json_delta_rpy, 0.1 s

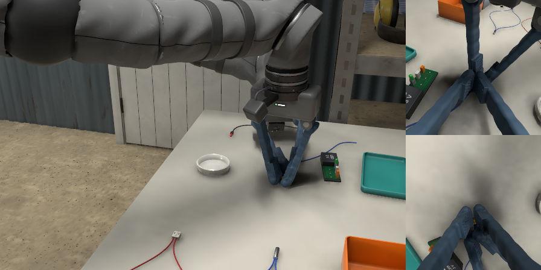R 669 20 13, 3 3 -100, -92 38 -2, 3. L 681 48 21, 8 -92 -39, -100 -8 0, 0. Camera 585 -627 398, -7 90 -43, 100 7 -1

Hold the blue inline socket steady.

{"right": {"grip": 0.14}}
